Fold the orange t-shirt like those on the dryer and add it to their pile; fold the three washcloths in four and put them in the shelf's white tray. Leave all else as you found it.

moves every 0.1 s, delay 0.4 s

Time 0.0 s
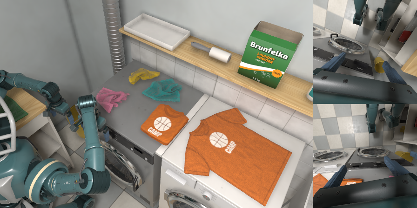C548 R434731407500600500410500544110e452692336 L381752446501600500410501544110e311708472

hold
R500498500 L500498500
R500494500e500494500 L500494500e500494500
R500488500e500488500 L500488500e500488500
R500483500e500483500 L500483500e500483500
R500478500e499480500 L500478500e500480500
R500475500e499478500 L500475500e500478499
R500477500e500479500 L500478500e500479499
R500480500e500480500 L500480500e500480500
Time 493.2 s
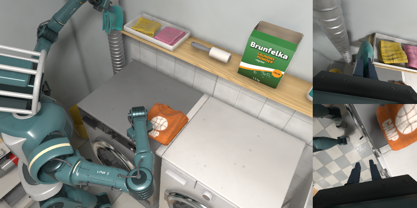C548 R484747406500600500578500562027e490689331 L439664569541571557581500442010e362673521

L469500511500496501500 B500499476
L469500511500496500500 B500499476
L469499510500495500500 B500499476
L471500511500495500500 B501499477
L472500511500496500500 B501499477
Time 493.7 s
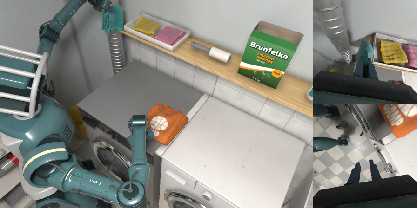C548 R485747396500600500583500555027e484689320 L438664569541571557581500442010e363675523

L472500510500496500500 B500499478
L472500510500496501500 B500499478
L472500509500496501500 B500499479
L474500509500496500500 B501499480
L475500509500496500500 B501499481
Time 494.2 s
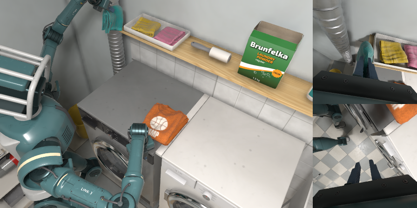C548 R486747385500600500588500547027e478689310 L438663569541571557581500442010e366678525

L476500509500497500500 B500499481
L477500508500497500500 B500499481
L478499508500497500500 B500500483
L480500508501497500500 B500500484
L481501508500497500500 B500499485
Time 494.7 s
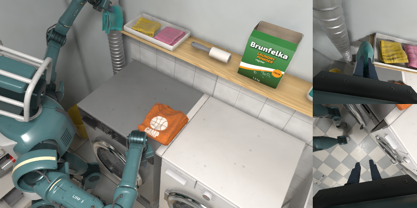C548 R485747376500600500592500540027e472689302 L438664569540572557582500442010e369681526

L482499506500497500500 B500499486
L484499505 B500500487
L485500505500498500500 B501500488
L486501506500498500500 B501499489
L488500505500498501500 B500499490
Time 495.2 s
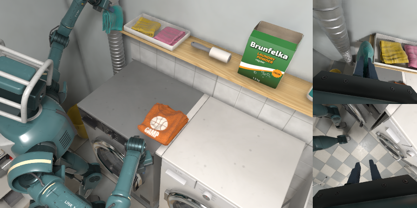C548 R484747368500600499594500533027e466689296 L438664569541571557581500442010e372684526

L489499503 B500500491
L490499503500499500500 B500500492
L492501504 B500500493
L494500503500499500500 B500500495
L495499501 B500500496
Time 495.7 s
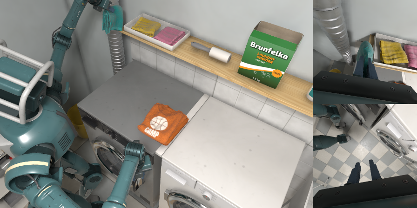C548 R483747363500600500596500529027e462689291 L438664569540571557581500442010e375686526

L497500501
B500500499
L499500500
hold
L500500500
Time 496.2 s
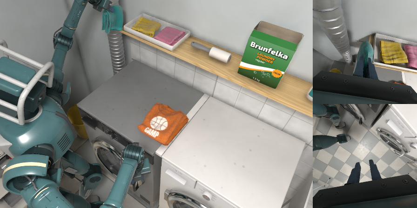C548 R483747360500600500596500527027e459689289 L438663569541571557581500442010e376687526

hold
hold
L500500500
hold
hold
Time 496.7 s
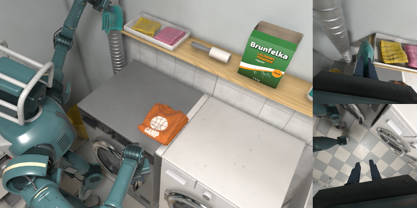C548 R482747360500600499596500527027e459689289 L438664569541572557581500442010e376687526

hold
hold
hold
hold
L502499503
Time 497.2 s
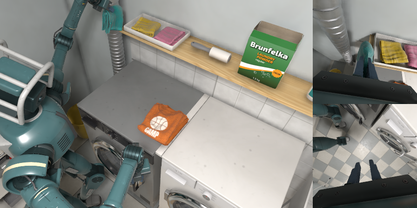C548 R482747360500600499596500527027e459689289 L438664569541572557581500442010e376687526

L505499506
L509499511
L512498515
L514498517
L516498518501501499500
L517498519
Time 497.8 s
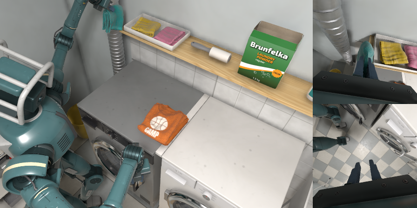C548 R482747360500600499596500527027e459689289 L439663570541572557581500442010e377686526

L517499519
L518499518
L518500516
L520500512
L521501508501500500500
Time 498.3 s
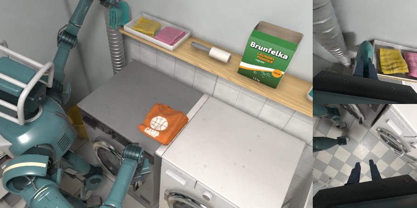C548 R482747360500600499596500527027e459689289 L446663578541571557581500441010e384682525

L521503499503500502500
L520506491504500504500
L519507487504501505500
L519507487503501504500
L518507487502500503500
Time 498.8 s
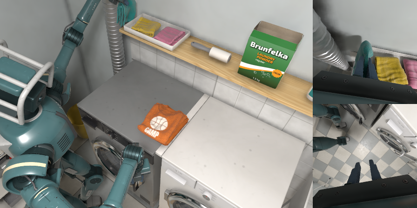C548 R482747360500600499596500527027e459689289 L457663587541571557581500441010e393677523

L516506488502500503500
L512505491
L508503494501501502500
hold
hold
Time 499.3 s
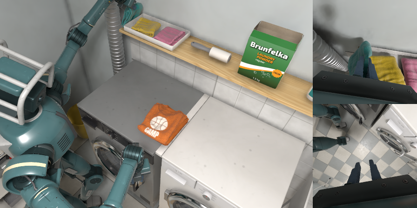C548 R482747360500600499596500527027e459689289 L468666581536570561581509442010e398678522

hold
hold
L500500500
hold
hold
L502501499501500501500
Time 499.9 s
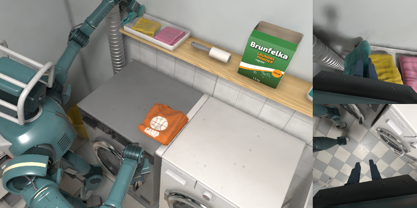C548 R482747360500600499596500527027e459689289 L471668579535570562580512441010e400678522

L504502497
L507502494502500502500
L509503492503500503500
L510504491503500504500
L511505491503500504500
L512505491503500504500
L511505492503500504500
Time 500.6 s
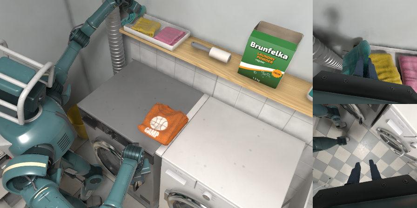C548 R482747360500600499596500527027e459689289 L474669577533570563580515442010e401678521

L511505491503500504497
L511505491503500505500
L512506492504500505500
L512506492504500505500
L511506492504500506500
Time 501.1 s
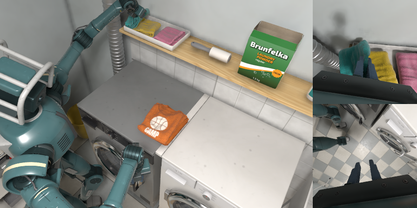C548 R482747360500600499596500527027e459689289 L480671572528568567579523443010e405678520

L511505492504500506500
L510505493504500505500
L509505493504500505500
L507505495503500504500
L505503497502500503500
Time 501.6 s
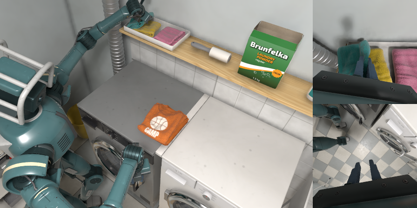C548 R482747360500600499596500527027e459689289 L485674568523566571576533445010e411678518

hold
L500500499
hold
hold
hold
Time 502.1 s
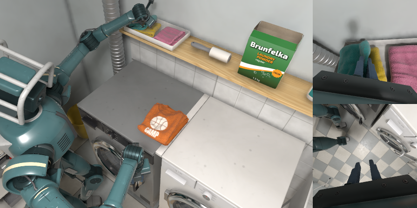C548 R482747360500600499596500527027e459689289 L490677565518564575574542447010e415678515

L501500500
L502500499
L503501497
L504502495
L505502495
L505502495
L505502495
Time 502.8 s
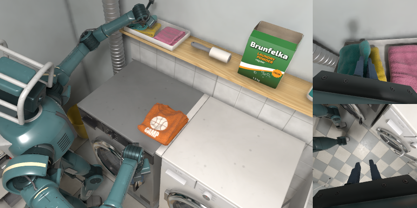C548 R482747360500600499596500527027e459689289 L490677565517564575573542447010e415678515

L504502495
L503501497
L502501498
L501500499499500500500
hold
